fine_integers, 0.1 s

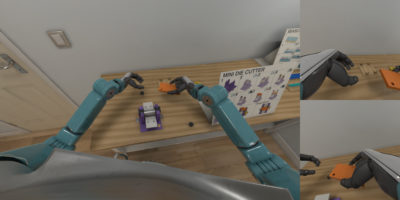R 504 -41 1023, 9 76 -64, 99 -12 1, 33, tips 15 15 124, 15 82 125, 6 45 63. L 518 121 1013, 28 -71 -64, -93 -36 0, 32, tips 15 -23 124, 24 -70 125, 6 -70 125. Base. Camera 109 11 1454, 57 9 -82, 15 -99 0
50439,-4090,102333,-18141,-16195,-8508,3335,1495,1490,12429,1476,8159,12544,613,4490,6289,51825,12118,101335,20480,-14070,9580,3220,1512,-2302,12431,2412,-7006,12547,646,-7037,12494,0,0,0

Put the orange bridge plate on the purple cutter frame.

46316,-832,102631,-16722,-17252,-7744,1846,1644,3878,11939,1721,5655,12140,614,4496,6287,51801,12132,101333,20482,-14069,9580,3264,1509,-2313,12431,2410,-7028,12543,651,-7088,12500,10,7,4
